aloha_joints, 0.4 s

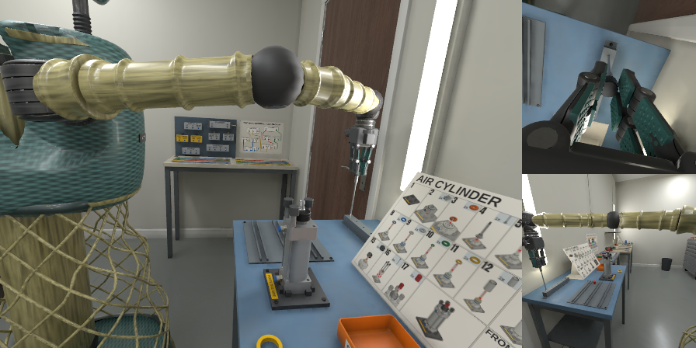R joints 96 20 84 62 97 89 -48, 954 -82 221, -1 0 -100, 100 -2 -1, 17. Torso joints 711. Base. Camera 471 -862 376, 16 96 -22, 99 -15 6
[1.673, 0.356, 1.465, 1.074, 1.696, 1.556, -0.839, 0.15, 0.711, 0.000, 0.000, 0.000]

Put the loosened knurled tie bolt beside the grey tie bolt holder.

[1.669, 0.355, 1.463, 1.074, 1.694, 1.552, -0.839, 0.09, 0.710, 0.000, 0.000, 0.000]
